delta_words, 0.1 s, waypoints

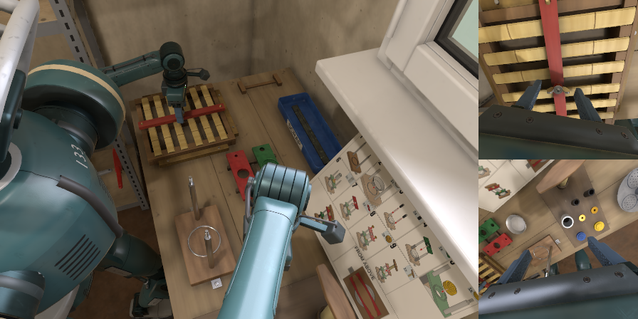R 57 573 226, 0 100 0, -2 0 -100, 110. L -175 785 780, 0 100 0, -1 0 -100, 64. Base. Camera 845, 1 80 60, 100 -1 0

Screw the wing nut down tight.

R right 0 L away 1 ccw 39 close 40 B500500500
